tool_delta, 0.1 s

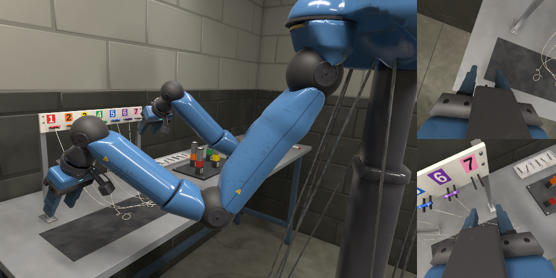R -219 207 1019, -47 68 56, 77 1 64, 43. L -342 322 614, -45 87 22, 44 0 90, 43. Base. Camera 469, 1 22 98, 100 -5 0

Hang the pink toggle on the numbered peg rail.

R495547529489493511500 L500500500500500500500 B500500500
